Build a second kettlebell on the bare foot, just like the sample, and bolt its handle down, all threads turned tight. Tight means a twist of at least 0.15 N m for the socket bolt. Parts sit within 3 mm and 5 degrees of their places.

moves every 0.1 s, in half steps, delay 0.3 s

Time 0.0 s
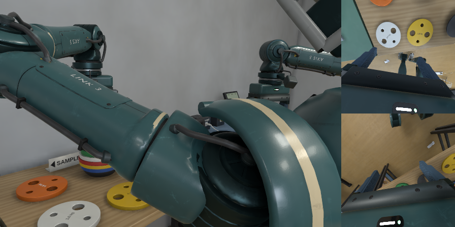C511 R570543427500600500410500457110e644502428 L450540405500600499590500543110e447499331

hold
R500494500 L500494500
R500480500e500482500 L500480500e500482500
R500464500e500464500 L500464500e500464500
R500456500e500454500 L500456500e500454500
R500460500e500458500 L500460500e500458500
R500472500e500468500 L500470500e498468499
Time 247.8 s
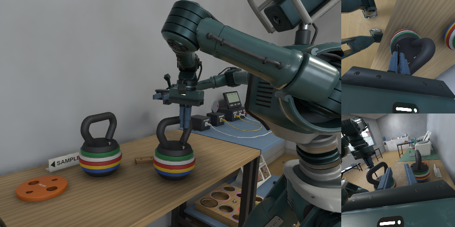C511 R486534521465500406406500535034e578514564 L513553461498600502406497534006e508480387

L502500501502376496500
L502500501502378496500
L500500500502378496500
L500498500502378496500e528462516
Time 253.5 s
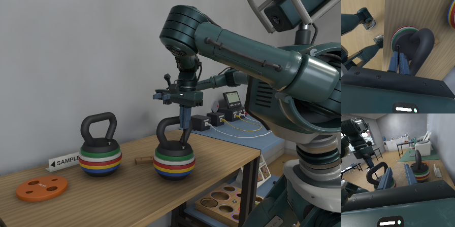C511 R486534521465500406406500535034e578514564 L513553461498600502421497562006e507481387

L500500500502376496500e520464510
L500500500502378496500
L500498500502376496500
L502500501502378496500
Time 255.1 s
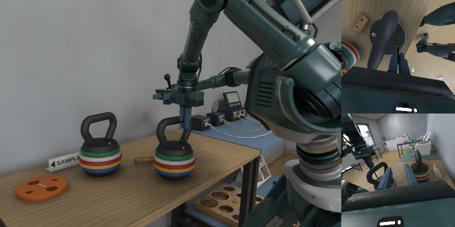C511 R486534521465500406406500535034e578514564 L513553461498600502583503444006e526458398

hold
L501502498
L501496498
L500496500
hold
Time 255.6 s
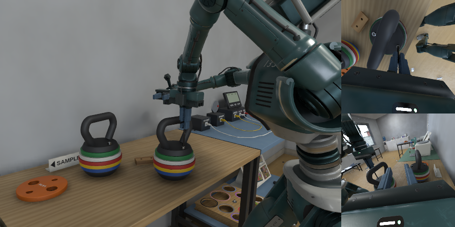C511 R487534521465500406406500535034e578513564 L513554461498600502583503444006e526458399

L499504502
L500510500
hold
hold
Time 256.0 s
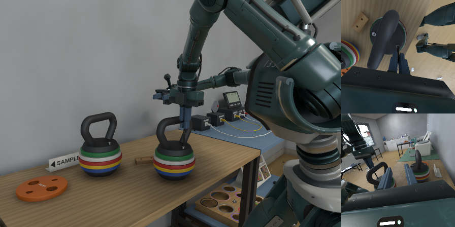C511 R486534521465500406406500535034e578514564 L513553461498600502583503444006e526457398

L500500500
hold
L500500500500508500500
L501502498499550502500
L501502498498594504500
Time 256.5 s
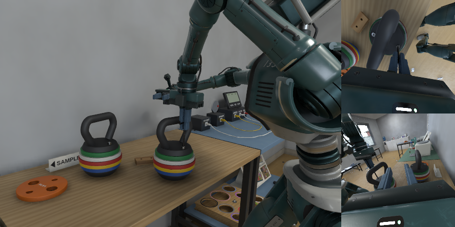C511 R486534521465500406406500535034e578514564 L513555461498600502583503444006e526458399

L501502498498618504500
L501502498498622504500
L501502498498622504500
L500502500498622504500
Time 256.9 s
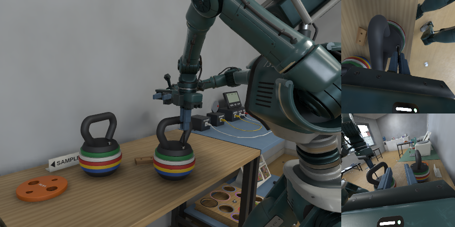C511 R486534521465500406406500535034e578513564 L513555461498600502551503414006e523460397

L500502500496622503500
L500502500496622503500e476532486
L501500498499622502500
L501500498499622502500
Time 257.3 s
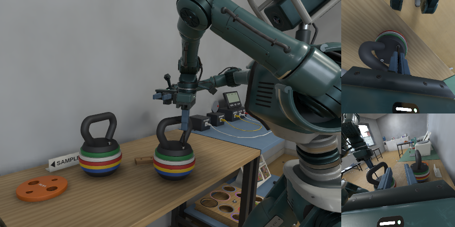C511 R486534521465500406406500535034e578514564 L513555461497600502465501406006e515468392

L500500500498622504500
L500500500496622503500
L500500500498622504500e488526494
L500500500498620504500
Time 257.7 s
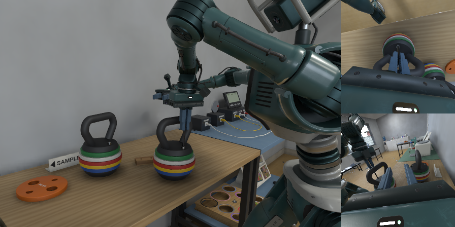C511 R486534521465500406406500535034e578513564 L513555461498600503406499467006e511475389

L500500500498622504500
L499500502498622504500
L499500502498622504500
L499500502498614504500e494518499
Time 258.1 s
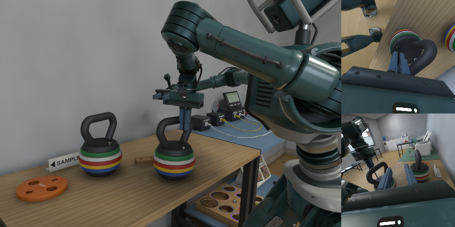C511 R486534521465500406406500535034e578514564 L513555461497600502414497551006e508480387

L502500501499574502500
L502500501500530500500
hold
hold
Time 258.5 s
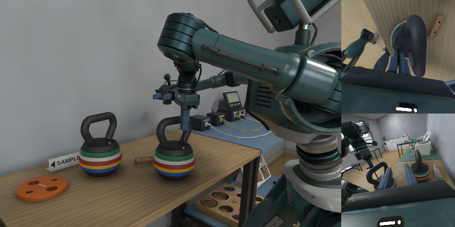C511 R486534521465500406406500535034e578513564 L512555461498600502479498598006e506486387

L500500500502514501500
L500500500502526501500
L500500500500522500500
hold
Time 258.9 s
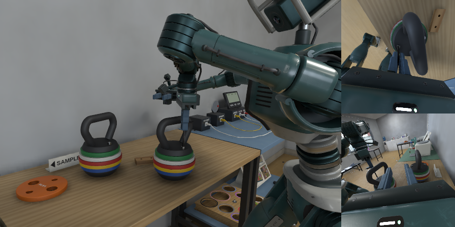C511 R486534521465500406406500535034e578513564 L513555461498600502485498599006e505486387

hold
L500500500501518503500
L500500500501530503500
L500500500502524501500
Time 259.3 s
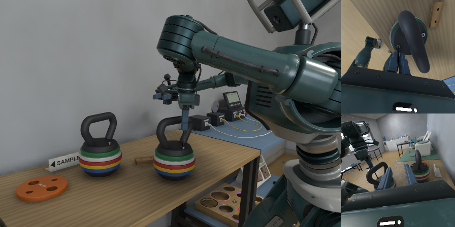C511 R486534521465500406406500535034e578513564 L513555461499600502496498600007e505487387

hold
hold
R498496477500498500500 L500500500500486500500
R497492449500494500500 L500500500501468498500
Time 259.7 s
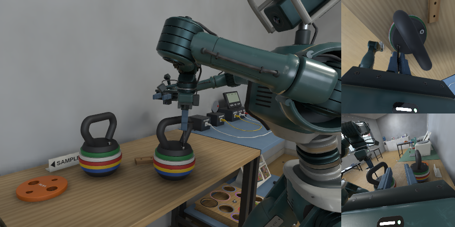C511 R486534521465500406406500535034e578513564 L513555461498600502510498600008e505488386

R493486416500490500500 L500500500503458499500
R491482394500488500500 L502498501503460499500
R493482382501486498500e462496492 L502492501501474498500
R492480379500486500500e454496488 L500480500
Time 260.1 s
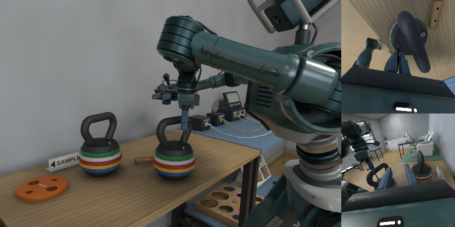C511 R486533514467500405405500533034e577514564 L512555461498600502495498600006e505487387

R492480379500486500500e447498484 L502460496500500500500
R492482379500486500500e437498479 L498444490500506500500
R493482382500486500500 L483424480500518500500
R493482391500488500500 L462412469498528499500e507470465
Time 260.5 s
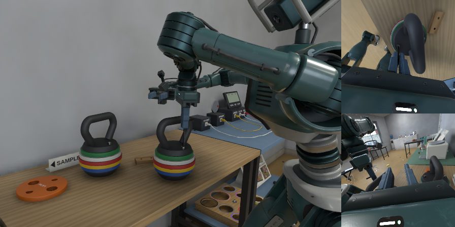C511 R484529489477500403403500523034e570513562 L513552461498600502479498598006e505485386

R493486416500490500500 L439412465496536498500
R494490441500494500500 L422422463496540498500
R497498471 L409432472496528498500
R501498489500498500500 L404438482498514499500
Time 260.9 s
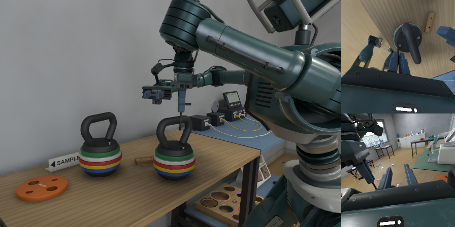C511 R483525465487500401401500513034e557513557 L508536456499600502494498600006e507480381

L419458513
L436476537
R499500502 L467494548
L489500544
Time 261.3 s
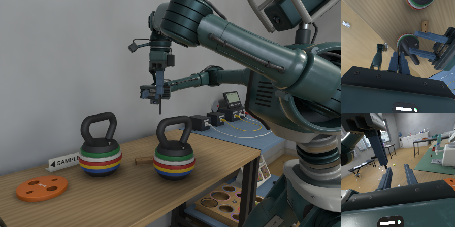C511 R483525459489500401401501511034e552513555 L489522451502600501511499599006e507478378

L500500527
hold
hold
L502502501
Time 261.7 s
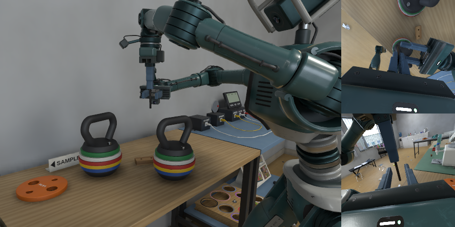C511 R483525460489500401401501511034e551513554 L483520460501600500511500599006e509479390

R500500500500500500466
hold
L500500500
hold
